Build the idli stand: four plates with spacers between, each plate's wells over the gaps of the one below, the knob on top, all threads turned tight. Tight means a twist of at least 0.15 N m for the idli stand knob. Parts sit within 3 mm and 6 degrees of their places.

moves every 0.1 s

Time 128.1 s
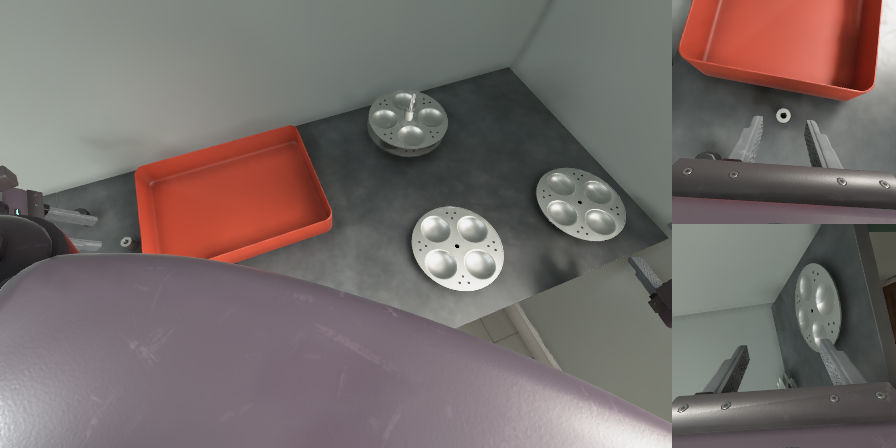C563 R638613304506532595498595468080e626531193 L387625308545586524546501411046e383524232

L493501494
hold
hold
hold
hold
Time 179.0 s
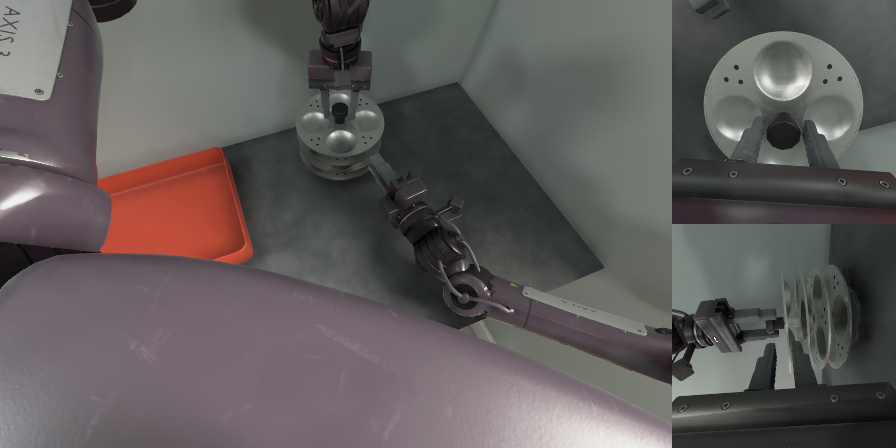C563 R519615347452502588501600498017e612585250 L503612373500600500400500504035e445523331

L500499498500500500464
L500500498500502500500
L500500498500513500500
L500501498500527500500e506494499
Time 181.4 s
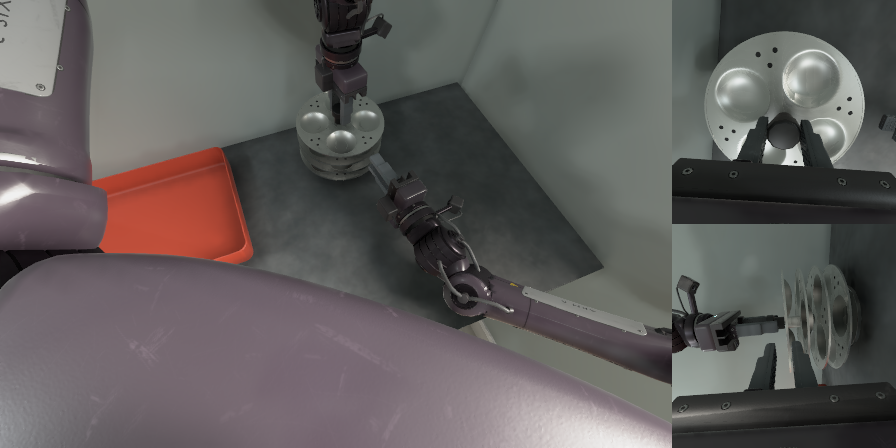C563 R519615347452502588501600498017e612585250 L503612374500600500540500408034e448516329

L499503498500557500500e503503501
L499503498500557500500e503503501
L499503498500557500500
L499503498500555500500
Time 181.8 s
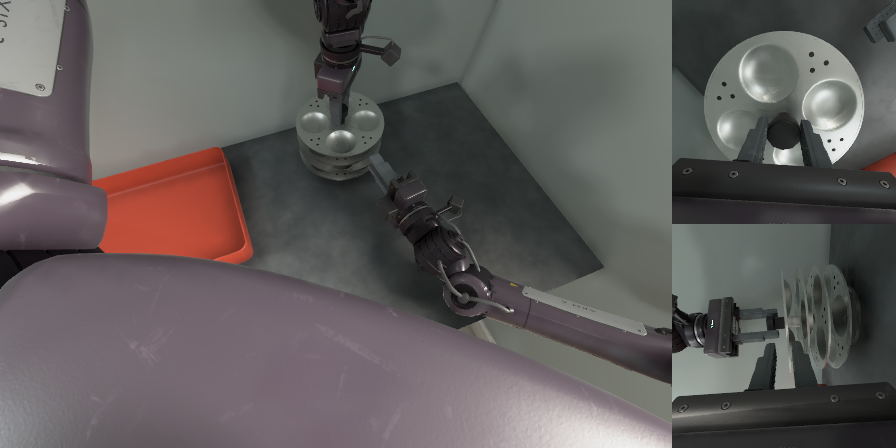C563 R519615347452502588501600498017e612585250 L503612374500600500457500410034e448515329

L500503498501546500500
L500503498501534500500
L500503498500519500500
L499503498500507500500
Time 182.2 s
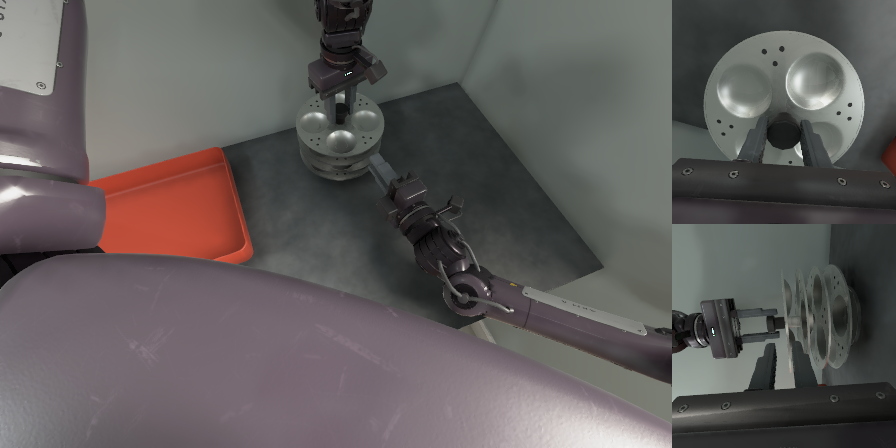C563 R519615347452502588501600498017e612585250 L503612374500600500418500443034e450512327

hold
hold
L499503498500500500515
hold
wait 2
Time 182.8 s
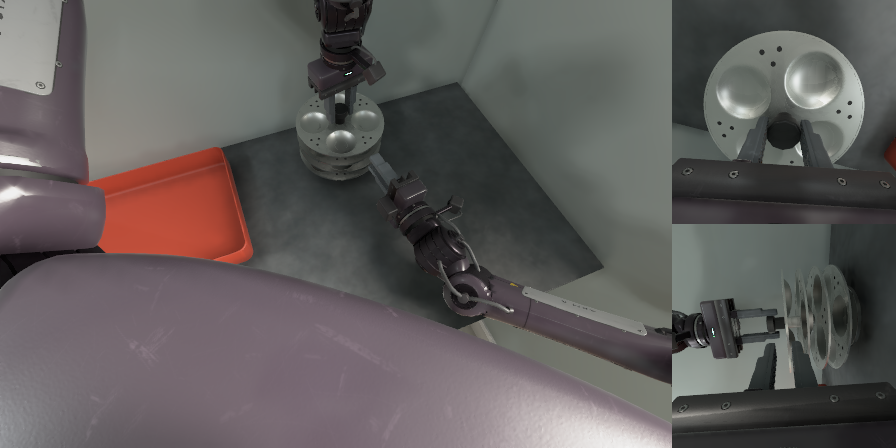C563 R519615347452502588501600498017e612585250 L502612374500600500417500445036e450512327

hold
L500500500
hold
hold
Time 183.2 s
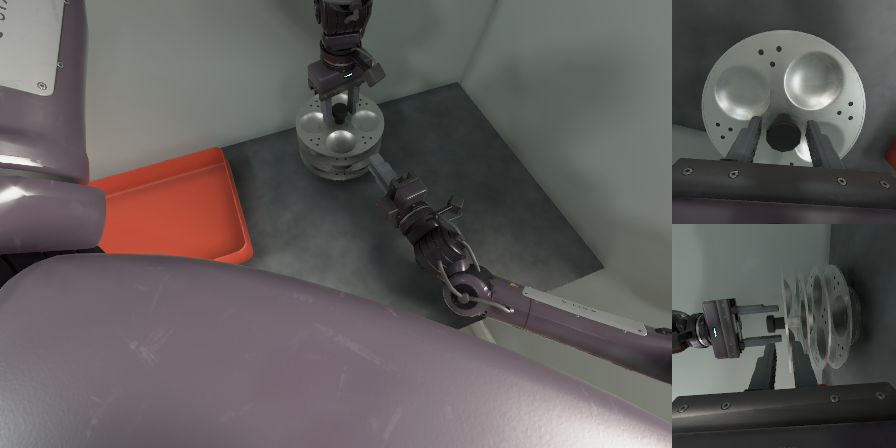C563 R519615347452502588501600498017e612585250 L502613373500600500417500445049e450512327

L500499499500493500500
L500499499500480500500
L499498499500466500500
L499498498500453500500
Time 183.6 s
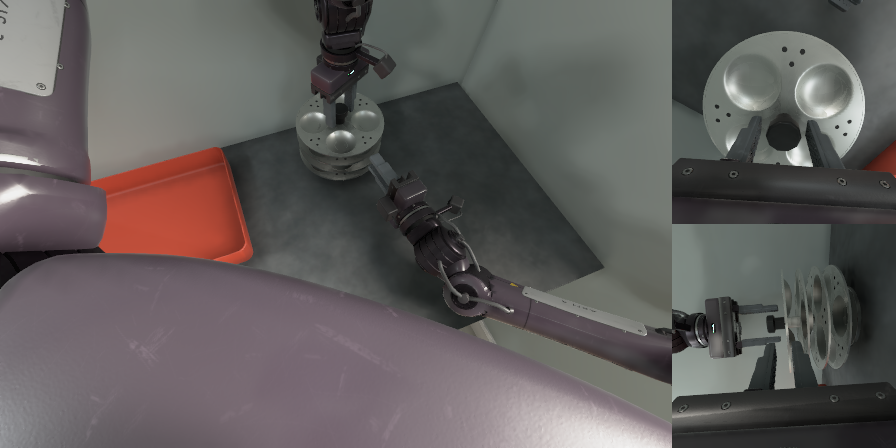C563 R519615347452502588501600498017e612585250 L502613373500600500444500417049e449514328

L499498499500446500500
L499499499500444500500
L500499499500444500500
L500499499500444500500
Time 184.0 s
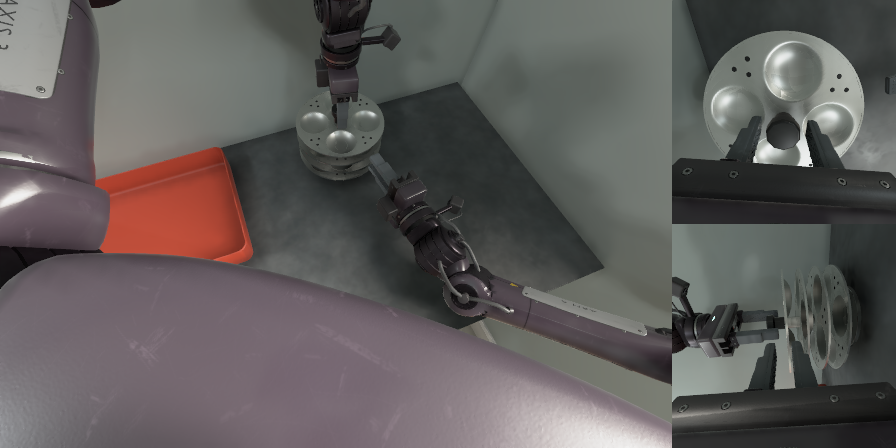C563 R519615347452502588501600498017e612585250 L503612373500600500525500403049e446520330

L499499499500444500500e500511503
L499499498500443500500e501504501
L500499498501443500500e503500500
L501499499501444500500e503500500
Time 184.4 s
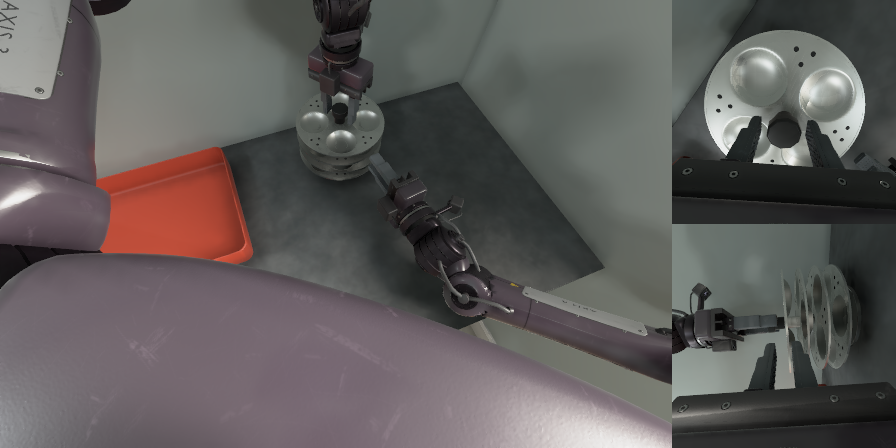C563 R519614347452502588501600498017e612585250 L502612373500600500590500457049e445522330

L500499499500444500500e504499500
L500500499500443500500
L500500499500443500500e502501500
L499500499500444500500e503500500
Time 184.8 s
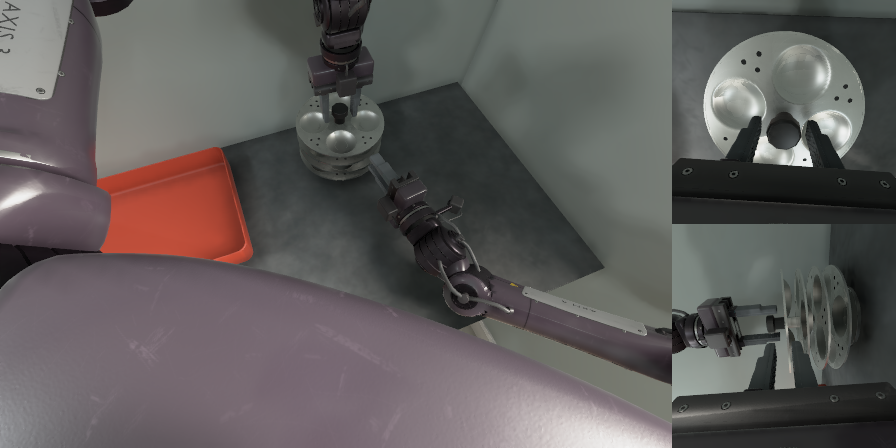C563 R519615347452502588501600498017e612585250 L503612373500600500591500541049e445522330

L500498499500444500500e503500500
L500499498500443500500e503500500
L500499498500444500500e503500500
L499500499500444500500e503503501
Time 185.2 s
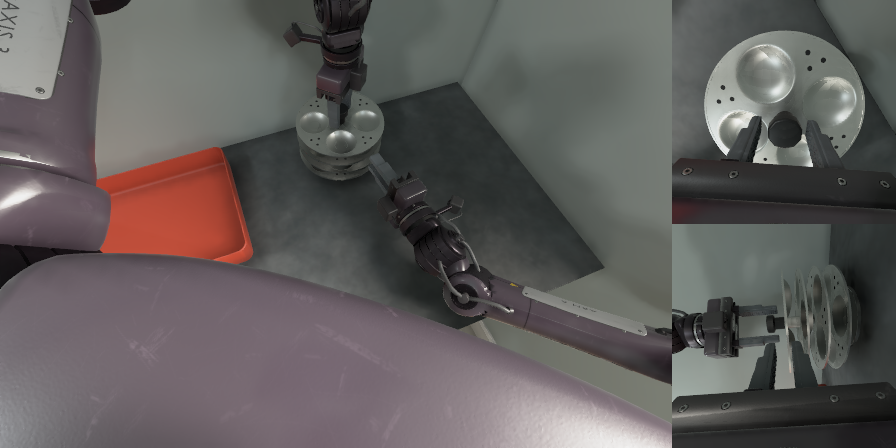C563 R519615347452502588501600498017e612585250 L503612373500600500529500596049e445522330

L499499499500444500500e502503501
L499499499500443500500e503500500
L500499499500443500500e503501500
L500499499500444500500e503501500
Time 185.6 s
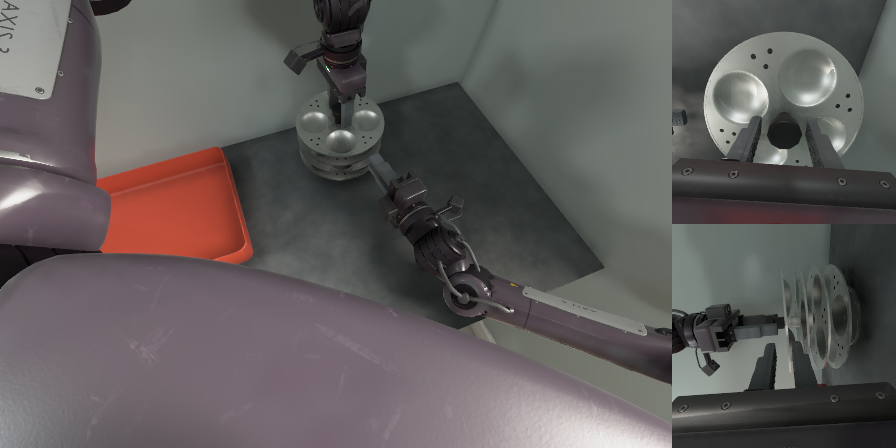C563 R519615347452502588501600498017e612585250 L503612373500600500446500584049e445522330

L500500499500444500500e503500500
L500499499500444500500e503502501
L499499498500449500500
L499500498500459500500
